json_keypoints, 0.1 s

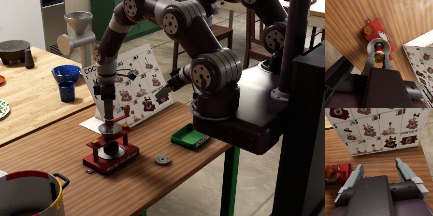R 508 -162 1040, 71 4 -70, 5 -100 0, 94. L 529 136 1057, 0 0 -100, 75 -67 0, 26. Base. Camera -499 1088 1786, 57 -69 -45, -77 -64 0
{"right": {"points": [423.1, -166.9, 1124.1, 505.5, -105.4, 1039.9, 511.1, -219.3, 1039.4]}, "left": {"points": [528.8, 135.5, 1177.5, 546.6, 120.5, 1057.5, 512.0, 151.5, 1057.5]}, "base": [0.0, 0.0, 0.000]}

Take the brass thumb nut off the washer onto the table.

{"right": {"points": [422.9, -167.5, 1124.1, 505.2, -105.9, 1040.0, 510.8, -219.8, 1039.4]}, "left": {"points": [527.9, 135.0, 1177.4, 545.0, 131.2, 1057.4, 510.5, 139.0, 1057.5]}, "base": [0.2, 0.2, 0.000]}
